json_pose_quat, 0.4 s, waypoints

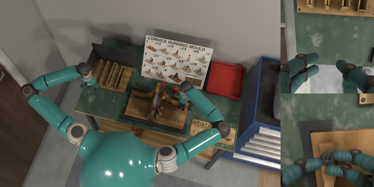R 502 -245 51, 0 0 -100, -100 0 0, 10, tips 0 -16 130, 12 17 131, -12 5 129. L 396 303 177, 0 0 -100, 1 -100 0, 28, tips 0 23 146, 12 -22 147, -12 -22 147. Base. Camera -265 -246 1718, 41 15 -90, 28 -96 -3
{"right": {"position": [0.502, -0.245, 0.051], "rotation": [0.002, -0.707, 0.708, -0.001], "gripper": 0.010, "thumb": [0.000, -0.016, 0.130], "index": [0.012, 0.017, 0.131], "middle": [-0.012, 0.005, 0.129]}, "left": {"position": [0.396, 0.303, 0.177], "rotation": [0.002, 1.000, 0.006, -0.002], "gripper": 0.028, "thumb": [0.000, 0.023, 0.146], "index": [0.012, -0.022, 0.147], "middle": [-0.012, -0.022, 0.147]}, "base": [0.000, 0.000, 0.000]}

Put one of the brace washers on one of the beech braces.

{"right": {"position": [0.502, -0.245, 0.043], "rotation": [0.003, -0.707, 0.707, 0.001], "gripper": 0.000, "thumb": [0.000, -0.013, 0.128], "index": [0.012, 0.012, 0.129]}, "left": {"middle": [-0.012, -0.021, 0.146]}}
